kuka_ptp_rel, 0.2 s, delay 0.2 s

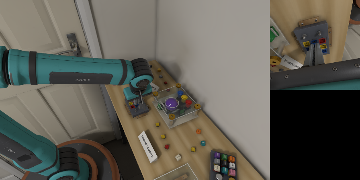R joints 14 -15 127 17 69 -98, 478 -44 47, 6 27 -96, -98 21 0, 3. Camera 213 -483 632, 36 61 -70, 82 -57 -7

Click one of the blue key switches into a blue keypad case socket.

PTP_REL {A1 -0.08, A2 0.41, A3 0.69, A4 0.13, A5 -1.05, A6 -0.27}
GRIP(0.0)
